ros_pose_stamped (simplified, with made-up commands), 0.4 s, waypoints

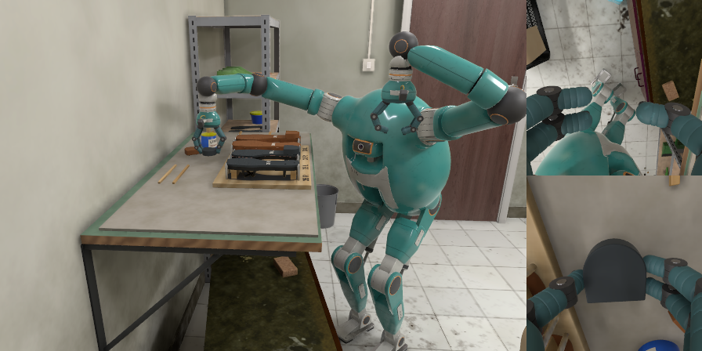R 593 -371 56, 0 0 -100, 65 -76 0, 47, tips 0 -32 145, 12 32 146, -12 32 146. L 367 272 199, 0 0 -100, 65 -76 0, 35, tips 0 27 130, 12 -26 131, -12 -26 131. Base. Camera 1344 944 466, -57 -75 -33, -79 61 -1
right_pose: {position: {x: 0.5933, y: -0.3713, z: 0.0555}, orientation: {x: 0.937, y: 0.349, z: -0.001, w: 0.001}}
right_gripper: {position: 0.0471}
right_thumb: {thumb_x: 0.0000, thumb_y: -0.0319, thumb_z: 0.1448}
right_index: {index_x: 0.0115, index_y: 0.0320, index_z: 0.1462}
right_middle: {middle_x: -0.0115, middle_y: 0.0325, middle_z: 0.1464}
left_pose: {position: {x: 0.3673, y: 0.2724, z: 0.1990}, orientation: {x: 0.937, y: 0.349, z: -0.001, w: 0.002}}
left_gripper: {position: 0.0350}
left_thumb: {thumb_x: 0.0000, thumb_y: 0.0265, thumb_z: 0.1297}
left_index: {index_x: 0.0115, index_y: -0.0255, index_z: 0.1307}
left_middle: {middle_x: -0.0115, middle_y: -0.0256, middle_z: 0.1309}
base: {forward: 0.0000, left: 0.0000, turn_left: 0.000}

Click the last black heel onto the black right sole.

right_pose: {position: {x: 0.5819, y: -0.3151, z: 0.1153}, orientation: {x: 0.883, y: 0.469, z: 0.000, w: 0.002}}
right_gripper: {position: 0.0322}
right_thumb: {thumb_x: 0.0000, thumb_y: -0.0014, thumb_z: 0.1334}
right_index: {index_x: 0.0115, index_y: 0.0062, index_z: 0.1392}
right_middle: {middle_x: -0.0115, middle_y: 0.0057, middle_z: 0.1385}
left_pose: {position: {x: 0.3672, y: 0.2726, z: 0.1989}, orientation: {x: 0.935, y: 0.354, z: 0.002, w: -0.003}}
left_thumb: {thumb_x: 0.0000, thumb_y: 0.0261, thumb_z: 0.1296}
left_index: {index_x: 0.0115, index_y: -0.0248, index_z: 0.1306}
left_middle: {middle_x: -0.0115, middle_y: -0.0251, middle_z: 0.1308}
